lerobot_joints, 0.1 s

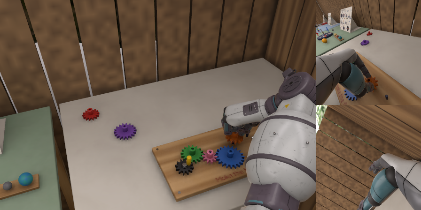R joints 6 15 -6 116 -108 27 -140, 623 -74 348, 30 95 10, 95 -30 6, 119, tips 21 -14 152, 30 130 154, 6 130 155. L joints 18 20 -33 111 -18 -106 109, 576 181 75, 29 -8 -95, -24 -97 1, 5, tips 21 -39 153, 24 -74 155, 9 -56 79. Torso joints 569. Camera 8 508 667, 78 -12 -62, -17 -98 -2
{"right_j1.pos": 6.5, "right_j2.pos": 14.9, "right_j3.pos": -6.1, "right_j4.pos": 115.8, "right_j5.pos": -107.7, "right_j6.pos": 27.3, "right_j7.pos": -139.7, "right_grip.pos": 100, "right_thumb_x.pos": 21.4, "right_thumb_y.pos": -13.5, "right_thumb_z.pos": 151.9, "right_index_x.pos": 29.9, "right_index_y.pos": 129.6, "right_index_z.pos": 153.6, "right_middle_x.pos": 5.8, "right_middle_y.pos": 130.3, "right_middle_z.pos": 154.5, "left_j1.pos": 17.9, "left_j2.pos": 19.7, "left_j3.pos": -33.4, "left_j4.pos": 110.5, "left_j5.pos": -17.9, "left_j6.pos": -105.5, "left_j7.pos": 108.9, "left_grip.pos": 5, "left_thumb_x.pos": 21.2, "left_thumb_y.pos": -38.9, "left_thumb_z.pos": 152.8, "left_index_x.pos": 23.9, "left_index_y.pos": -73.8, "left_index_z.pos": 154.7, "left_middle_x.pos": 8.6, "left_middle_y.pos": -55.7, "left_middle_z.pos": 78.8, "t1.pos": 568.8}

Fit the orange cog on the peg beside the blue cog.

{"right_j1.pos": 6.5, "right_j2.pos": 14.9, "right_j3.pos": -6.1, "right_j4.pos": 115.8, "right_j5.pos": -107.7, "right_j6.pos": 27.3, "right_j7.pos": -139.7, "right_grip.pos": 100, "right_thumb_x.pos": 21.3, "right_thumb_y.pos": -13.4, "right_thumb_z.pos": 152.0, "right_index_x.pos": 30.0, "right_index_y.pos": 129.5, "right_index_z.pos": 153.6, "right_middle_x.pos": 5.7, "right_middle_y.pos": 130.2, "right_middle_z.pos": 154.5, "left_j1.pos": 17.7, "left_j2.pos": 19.6, "left_j3.pos": -33.5, "left_j4.pos": 110.0, "left_j5.pos": -18.1, "left_j6.pos": -104.9, "left_j7.pos": 109.1, "left_grip.pos": 0, "left_thumb_x.pos": 22.3, "left_thumb_y.pos": -46.0, "left_thumb_z.pos": 150.9, "left_index_x.pos": 25.8, "left_index_y.pos": -65.8, "left_index_z.pos": 152.2, "left_middle_x.pos": 8.6, "left_middle_y.pos": -55.7, "left_middle_z.pos": 78.7, "t1.pos": 568.8}
